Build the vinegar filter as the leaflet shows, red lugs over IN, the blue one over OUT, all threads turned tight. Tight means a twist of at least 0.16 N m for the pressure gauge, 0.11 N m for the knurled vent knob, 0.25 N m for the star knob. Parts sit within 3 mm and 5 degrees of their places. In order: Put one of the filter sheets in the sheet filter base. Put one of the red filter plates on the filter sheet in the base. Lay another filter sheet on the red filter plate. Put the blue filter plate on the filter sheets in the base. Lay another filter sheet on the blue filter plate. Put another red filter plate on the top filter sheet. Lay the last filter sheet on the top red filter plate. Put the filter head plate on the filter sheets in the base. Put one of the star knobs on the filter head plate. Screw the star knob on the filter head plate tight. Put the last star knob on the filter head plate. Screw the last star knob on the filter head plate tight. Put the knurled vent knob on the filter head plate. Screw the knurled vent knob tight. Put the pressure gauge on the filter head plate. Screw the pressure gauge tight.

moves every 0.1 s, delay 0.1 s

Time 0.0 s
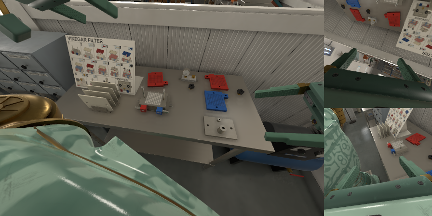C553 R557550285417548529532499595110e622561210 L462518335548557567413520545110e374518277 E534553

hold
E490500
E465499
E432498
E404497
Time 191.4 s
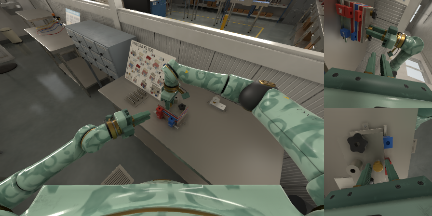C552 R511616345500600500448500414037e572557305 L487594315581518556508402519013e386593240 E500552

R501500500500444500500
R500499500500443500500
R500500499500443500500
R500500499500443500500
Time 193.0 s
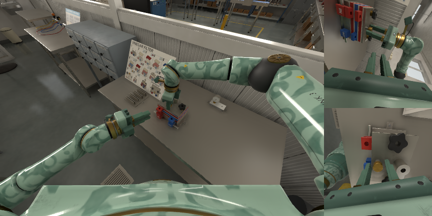C552 R512616345500600500529500596037e570540308 L487594315581518556508402519013e386593240 E500552

R500499499499443500500
R500499500500443501500
R501500500500443501500
R501499500500443500500
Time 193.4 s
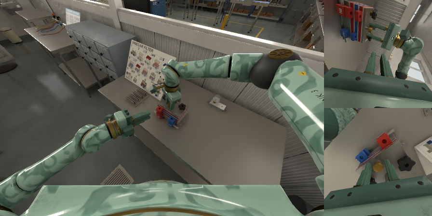C552 R512616345500600500448500585037e569537309 L487594315581518556508402519013e386593240 E500552

R500499499500443500500
R499500499500446500500
R500500500500466500500
R500499500500488500500
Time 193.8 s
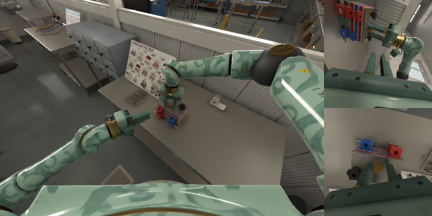C552 R512616345500600500403500522037e569535309 L487594315581518556508402519013e386593240 E500552

hold
R500500499
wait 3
R501500499
hold
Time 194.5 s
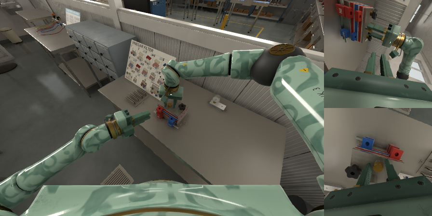C552 R511616345500600500402500519037e568535309 L487594315581518556508402519013e386593240 E500552

hold
hold
R500499500500500500464
hold
hold
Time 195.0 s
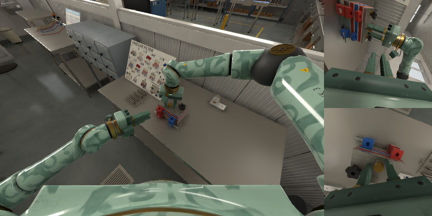C552 R512616345500600500402500519028e569535309 L487594315581518556508402519013e386593240 E500552

hold
R501500500500512500500
R501500500500533500500
R501500500500547499500
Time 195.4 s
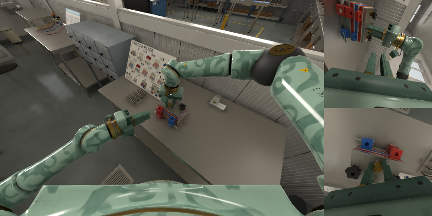C552 R511616345500600500403500525024e569535309 L487594315581518556508402519013e386593240 E500552

R501500500500552500500e503508500
R502500500500553500500
R502500499500554500500
R502500499500553500500
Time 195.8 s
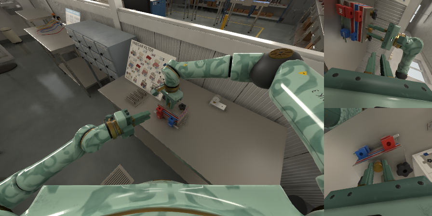C552 R511616345500600500445500584024e570537308 L487594315581518556508402519013e386593240 E500552

R502500499500553500500
R502500499500553500500
R502500499500553499500
R502500499499553499500
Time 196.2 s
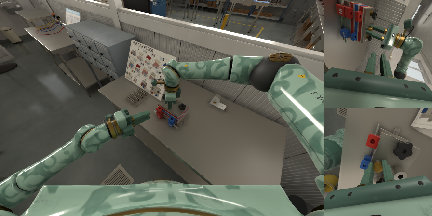C552 R512616345499600500520500598024e571540308 L487594315581518556508402519013e386593240 E500552

R502500499500552500500
R502500499500553500500
R501500498499553500500
R501499498499546500500
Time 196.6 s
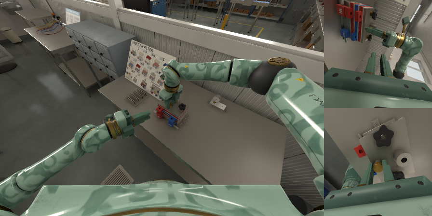C552 R512616345500600500584500555024e571542308 L487594315581518556508402519013e386593240 E500552

R501499498499534500500
R501499498500526500500
R501499498500523500500
R501499498499523500500
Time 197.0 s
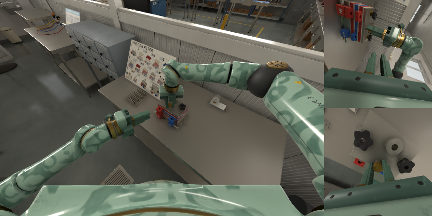C552 R512616345500600500600500503024e572545307 L487594315581518556508402519013e386593240 E500552

R501499498499523500500
R501499498500519500500e501507499
R501499499500514500500
R500499499500495500500
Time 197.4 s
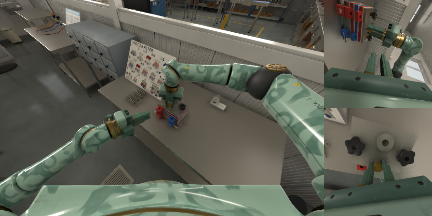C552 R512616345500600500596500472024e572547307 L487594315581518556508402519013e386593240 E500552

hold
hold
hold
hold
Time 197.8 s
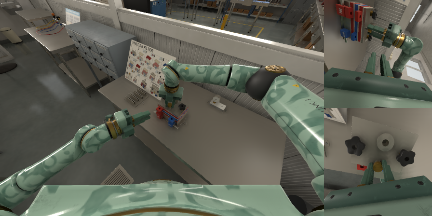C552 R512616345500600500597500475024e572547307 L487594315581518556508402519013e386593240 E500552

R501499499500507500500
R500499499500515500500
R500499499500520500500
R500499499500519500500
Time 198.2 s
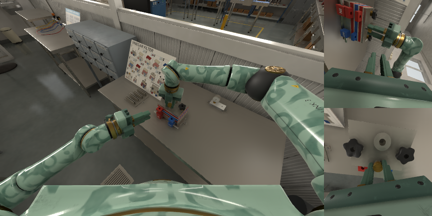C552 R512616345500600500593500463024e572547307 L487594315581518556508402519013e386593240 E500552

R500499500500512500500
R501499500500506500500
hold
hold
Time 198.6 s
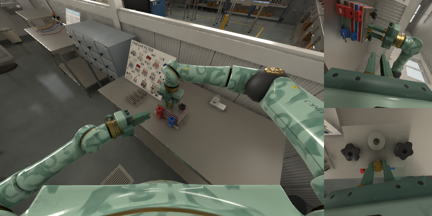C552 R512616345500600500586500449024e572548307 L487594315581518556508402519013e386593240 E500552

R500499500500500500513
hold
hold
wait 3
R501495499500500500512
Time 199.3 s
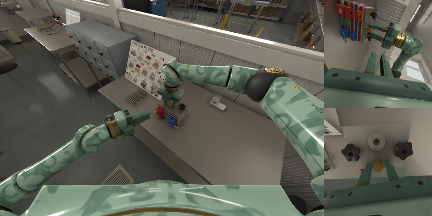C552 R512616345500600500586500449037e572548307 L487594315581518556508402519013e386593240 E500552

R501490500
R505481504500497501500
R510473509500492502500
R521470516500485504500
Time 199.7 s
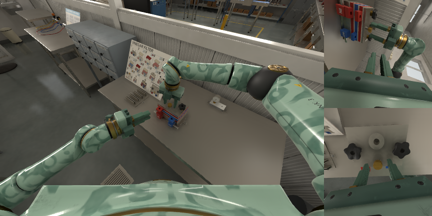C552 R512612345499600500587501451049e573546307 L487594315581518556508402519013e386593240 E500552

R531472523500479506500
R541478528501473507500
R547486530503470508500
R551495529506470508500
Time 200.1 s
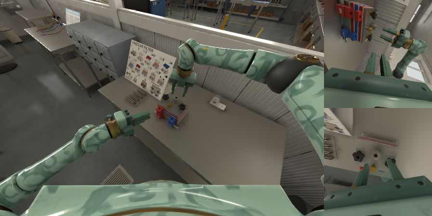C552 R525600355491600500597508479049e582539306 L487594315581518556508402519013e386593240 E500552

R555500527508470507500
R557506523509472505500
R557511521510473503500
R557516518511474502500
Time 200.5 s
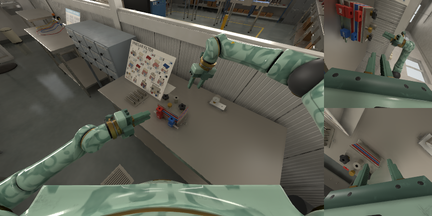C552 R548600366480598504596518523049e594539301 L487594315581518556508402519013e386593240 E500552

R557519514512476501500
R557523511512478500500
R555525509512480499500
R548525506510483498500
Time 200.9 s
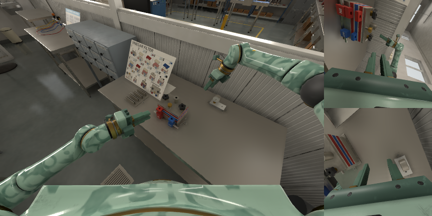C552 R573608372476596512580513558049e602544296 L487594315581518556508402519013e386592240 E500552

R540523503509486497500
R527518502506490497500
R516511501504494498500
R507505500
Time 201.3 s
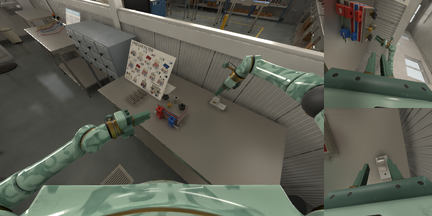C552 R590618374476595519566502575049e605550293 L487594315581518556509402519013e386593240 E500552

hold
hold
hold
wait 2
R499499500
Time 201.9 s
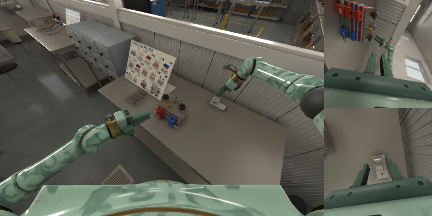C552 R592620374476595520565500576049e606551293 L487594315581518556508402519013e386593240 E500552

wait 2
R500499500
hold
R500500500
R501505499
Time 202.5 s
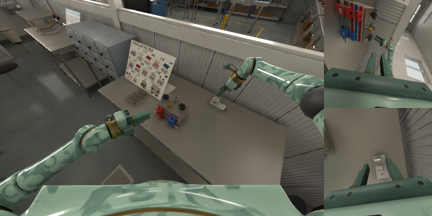C552 R592619374476595520565500576049e605550293 L487594315581518556508402519013e386593240 E500552

R501511498
R501519498
R501525498
R500525499
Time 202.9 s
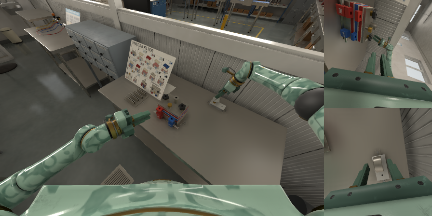C552 R593626373476595520565500576049e604553293 L487594315581518556508402519013e386593240 E500552

R500521499
R499514500
R500509500
hold
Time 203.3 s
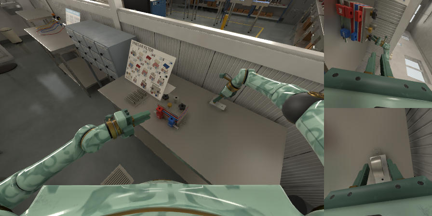C552 R592634373476595520565501576049e600558294 L487594315581518556508402519013e386593240 E500552

hold
hold
R500500499501500500460
R500500499500500500460
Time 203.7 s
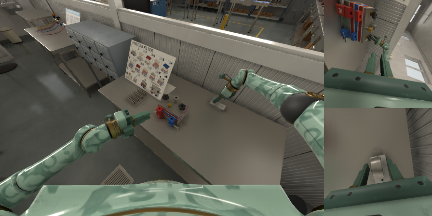C552 R592634373476595520565500576049e600559294 L487594315581518556508402519013e386593240 E500552

R500499499500500500463
R500499500
hold
hold
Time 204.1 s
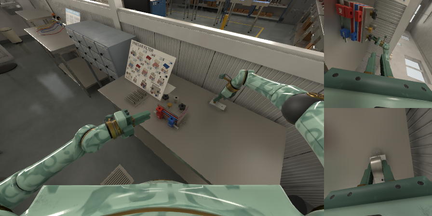C552 R593635373476595520565500576024e600559294 L487594315581518556508402519013e386593240 E500552

hold
R500496500
R499491499
R496485498
R491479496
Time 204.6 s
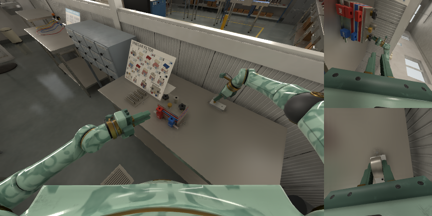C552 R592632373477595520565500576024e601558293 L487594315581518556508402519013e386593240 E500552

R480473493
R469470489
R458469485
R450469483
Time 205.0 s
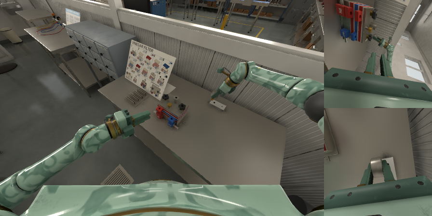C552 R582621370477595521565499576024e608552290 L487594315581518556508402519013e386592240 E500552

R448469482
R446468482
R446468482
R445469481
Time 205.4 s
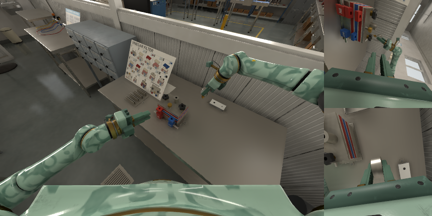C552 R559608363477595521565499576024e610545290 L487594315581518556508402519013e386592240 E500552

R446469482
R447470482
R453476484
R461485487
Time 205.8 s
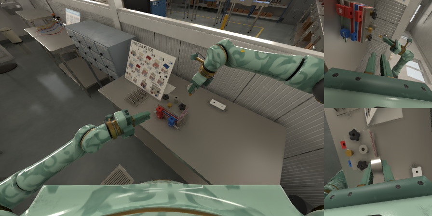C552 R537595355477595520565500576024e604539295 L487594315581518556508402519013e386593240 E500552

R473497491
R485505495
R494509497
R498508498
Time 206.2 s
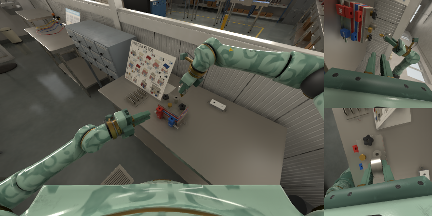C552 R526595352476595520565500576024e598538299 L487594315581518556508402519013e386593240 E500552

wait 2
R500499500
hold
R499500500
R497501502
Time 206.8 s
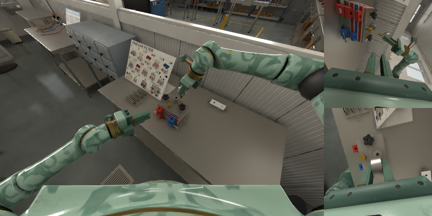C552 R526596352476595520565500576024e598539299 L487594315581518556508402519013e386593240 E500552

R493502506
R489503509
R487505510
R491505508
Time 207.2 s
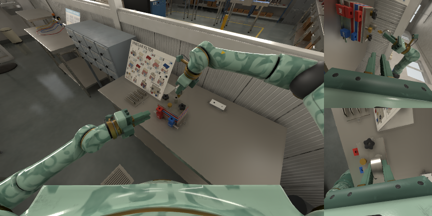C552 R523598355476595520565500576024e594540301 L487594315581518556508402519013e386593240 E500552

R495504504500501500500
hold
hold
hold
R500500500
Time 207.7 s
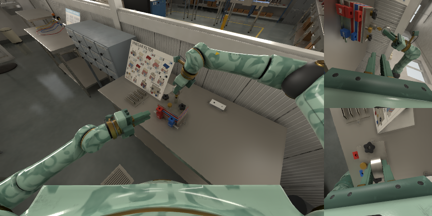C552 R521599357477595520565500576024e591541302 L487594315581518556508402519013e386593240 E500552

R500502500
R500504499
R500505499
R500504500
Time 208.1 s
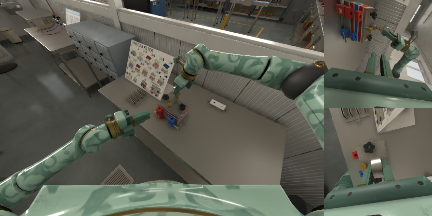C552 R521601357477595520565500576024e591542302 L487594315581518556508402519013e386593240 E500552

R500504500
R500505499
R500505499
R500506500
